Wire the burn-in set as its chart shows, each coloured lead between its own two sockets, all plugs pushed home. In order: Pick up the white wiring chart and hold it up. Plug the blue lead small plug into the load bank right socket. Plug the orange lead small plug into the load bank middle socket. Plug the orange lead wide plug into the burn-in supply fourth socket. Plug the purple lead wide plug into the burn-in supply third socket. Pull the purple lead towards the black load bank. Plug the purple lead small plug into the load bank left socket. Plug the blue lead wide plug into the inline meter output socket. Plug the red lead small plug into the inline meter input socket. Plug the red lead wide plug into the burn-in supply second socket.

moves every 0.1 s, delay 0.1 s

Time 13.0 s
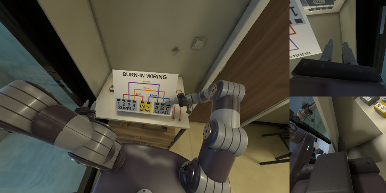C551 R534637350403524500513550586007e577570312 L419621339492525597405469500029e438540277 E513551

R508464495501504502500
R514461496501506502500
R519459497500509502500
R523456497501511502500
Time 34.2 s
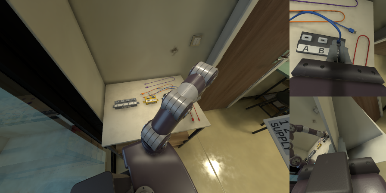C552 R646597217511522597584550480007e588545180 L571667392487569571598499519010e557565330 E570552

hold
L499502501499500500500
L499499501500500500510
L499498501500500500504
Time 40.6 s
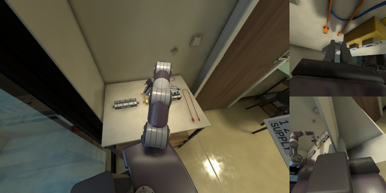C552 R646597217511522597584550479007e588545179 L501670392446576464556500417019e523582359 E570552

L508513503496502506500
L503512500498501503500
L501509499
L500506499
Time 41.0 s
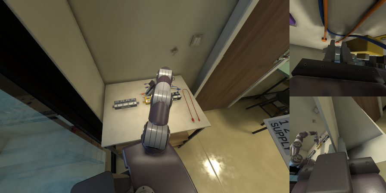C552 R646597217511522597584550479007e587545179 L505676393439569461554500416019e527596361 E570552

L499504499
L499503499
hold
hold
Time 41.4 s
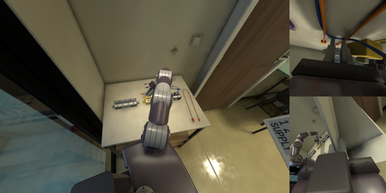C552 R646597217511522597584550479007e587545180 L505678393439569461554500416019e528598362 E570552

hold
L495501501
L491500502
L488499502
L487499501
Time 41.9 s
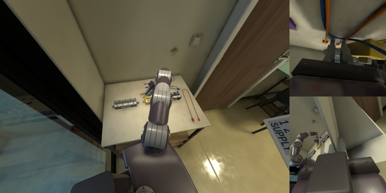C552 R646597217511522597584550479007e587545179 L502678394439569461554500416019e526598362 E570552

L489499497
L492499493
L492500493
L491501495
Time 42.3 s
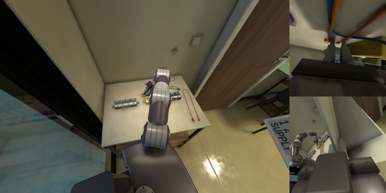C552 R646597217511522597584550479007e587545179 L499678393439569461554500416019e524596362 E570552

L493501496
L495501498
hold
hold
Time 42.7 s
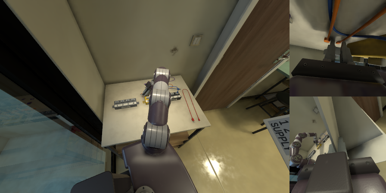C552 R646597217511522597584550479007e587545179 L497678392439569461554500416018e523595362 E570552

L497500497
L496499497500500500481
L497500497
hold
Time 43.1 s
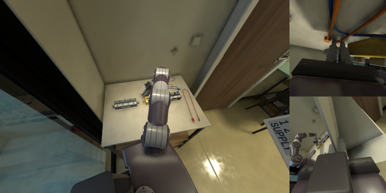C552 R646597217511522597584550479007e587545179 L496678392439569461554500416010e523594361 E570552

hold
hold
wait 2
L501491500501500500500
L503481502503499501500
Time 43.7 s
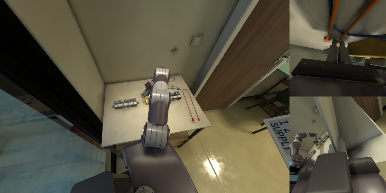C552 R646597217511522597584550479007e588545179 L496677391439569461554500416010e523594362 E570552

L504470504508499504500
L505464504512499507500
L505461505518498509500
L506460506522497509500
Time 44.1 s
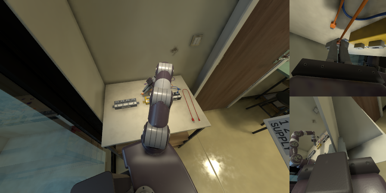C552 R646597217511522597584550479007e588545179 L498664393434569471555517418010e525583358 E570552

L510461505524497508500
L514464502525498506500
L523468496525498503500
L531471491526497501500
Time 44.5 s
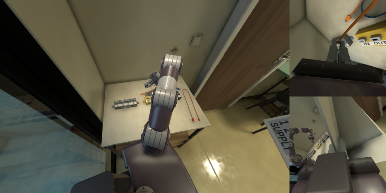C552 R646597217511522597584550479007e588545179 L504648395428569495554552434010e529567349 E570552

L537474488526497499500
L540478486525497497500
L542485485524497495500
L543494485524498492500
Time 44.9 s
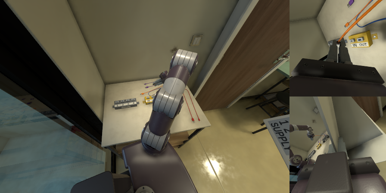C552 R646597217511522597584550479007e587545180 L521637390429568519558572461010e536554334 E570552

L544504485524498490500
L544511485523498488500
L544516487522498486500
L541518489520498484500
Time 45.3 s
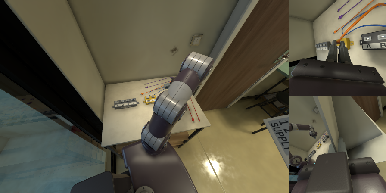C552 R646597217511522597584550479007e587545180 L541640383439567542570571490010e543551324 E570552

L534520495519499482500
L525523502518499480500
L517525509516499478500
L512526514514499478500
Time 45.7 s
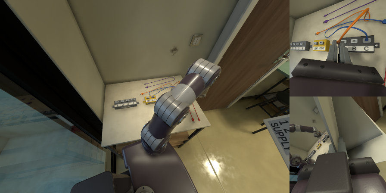C552 R646597217511522597584550479007e587545180 L555649382455566560587549511010e549555320 E570552

L510527515512499478500
L509526514510500479500
L507521511506500484500e498515508
L505516507503500489500e501511508
